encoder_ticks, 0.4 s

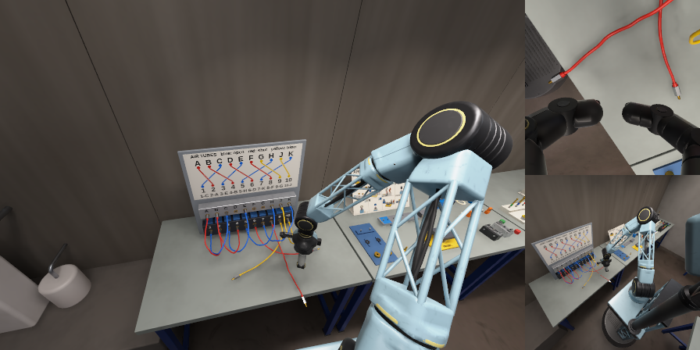R joints 46 42 47 133 -75 34 87, 534 -69 170, 6 -7 -100, 90 -43 8, 18, tips 0 -22 158, 30 125 157, 0 20 160, -30 124 157. Torso joints 686. Base. Head -9 36. Camera 27 190 1003, 80 -12 -58, -15 -99 0
2575,2530,2578,3564,1196,2437,3036,18,0,-22,158,30,125,157,0,20,160,-30,124,157,686,0,0,2048,1950,2453

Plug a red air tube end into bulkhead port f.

2530,2525,2492,3616,1167,2358,3443,18,0,-22,157,30,125,157,0,20,160,-30,124,157,685,0,0,2048,1948,2453
